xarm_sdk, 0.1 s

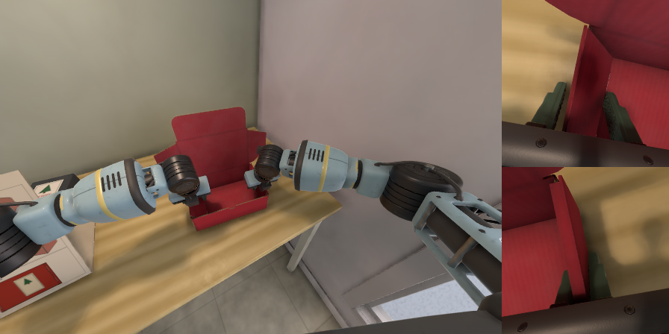R 614 -72 23, 37 12 -92, 27 -96 -2, 10. L 561 148 40, 34 9 -94, 26 -97 1, 48. Base. Camera 193 -8 518, 73 -7 -68, -10 -100 0
right.set_servo_cartesian([613.8, -72.1, 23.3, -179.1, -22.7, 15.1])
right.set_gripper_position(76)
left.set_servo_cartesian([560.9, 148.0, 40.1, 179.7, -20.8, 15.1])
left.set_gripper_position(371)
base.move(0.0, 0.0, 0.0)

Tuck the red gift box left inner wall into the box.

right.set_servo_cartesian([616.3, -72.5, 6.4, -178.6, -23.5, 14.9])
right.set_gripper_position(66)
left.set_servo_cartesian([560.7, 159.9, 35.0, 180.1, -22.5, 15.0])
left.set_gripper_position(69)
base.move(0.1, 0.1, 0.0)
